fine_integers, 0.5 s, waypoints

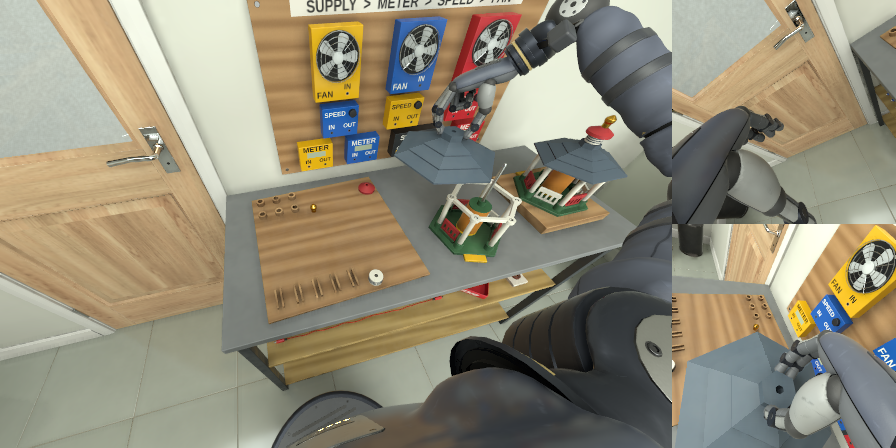R 470 -464 328, -11 14 -98, 78 63 0, 37, tips 15 21 124, 23 72 125, 7 72 125, -10 43 56, -22 42 51. L 421 339 312, 0 0 -100, -100 0 0, 96, tips 15 12 123, 21 -106 124, 4 -106 125, -13 -107 122, -28 -104 102. Base. Camera 121 -32 597, 59 -27 -76, -41 -91 0
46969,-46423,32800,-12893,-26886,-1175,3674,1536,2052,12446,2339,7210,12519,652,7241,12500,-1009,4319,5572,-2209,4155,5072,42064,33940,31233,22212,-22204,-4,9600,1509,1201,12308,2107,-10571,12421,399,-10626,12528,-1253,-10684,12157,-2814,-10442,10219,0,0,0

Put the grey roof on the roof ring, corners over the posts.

40576,-59486,32505,-14635,-26060,-1336,2209,1628,3605,12127,2258,6399,12341,630,6521,12301,-1038,4257,5598,-2162,4160,5104,42061,33976,31224,22223,-22213,11,9600,1509,1200,12309,2107,-10571,12421,399,-10626,12528,-1252,-10684,12157,-2815,-10442,10219,-15,1,-2
